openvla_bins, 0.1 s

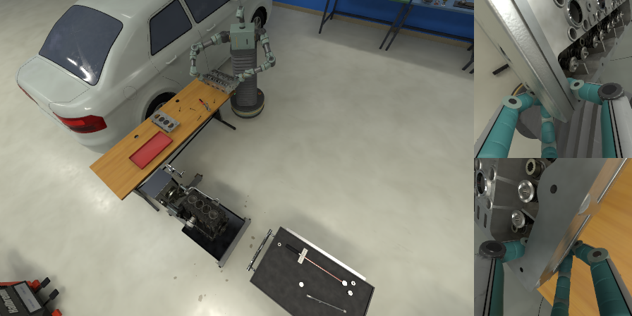R -393 -965 2453, 42 1 91, -53 82 23, 25, tips 0 -24 143, 9 15 146, 2 20 138. L -8 -926 2381, -56 5 83, -60 -71 -37, 26, tips 0 23 144, -2 -18 142, -12 -18 141. Base. Camera 2515, -9 -49 -87

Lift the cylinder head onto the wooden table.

124 128 132 130 128 127 17 128 128 128 128 128 128 128 128 128 124 129 130 130 129 129 19 128 128 128 128 128 128 128 128 128 128 128 128
